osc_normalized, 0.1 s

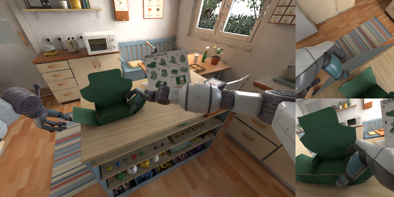R 793 -104 62, 13 72 -69, 99 -5 14, 105, tips 21 -4 154, 30 121 154, 6 122 154. L 759 259 53, 27 -60 -76, -9 -80 60, 37, tips 21 -29 153, 30 -86 155, 6 -87 154. Base. Head -19 38. Camera 206 -28 550, 75 -26 -61, -33 -95 0

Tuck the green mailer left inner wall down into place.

[0.000, 0.000, 0.000, 0.000, 0.000, 0.000, -0.52, 0.000, 0.000, 0.000, -0.002, -0.007, 0.000, 0.000, 0.000, 0.000, -0.001, -0.004, 0.002, 0.000, 0.000, 0.000, 0.37, 0.000, 0.000, 0.000, 0.000, 0.000, 0.000, 0.000, 0.000, 0.000, 0.000, 0.000, 0.000, 0.000, 0.000]
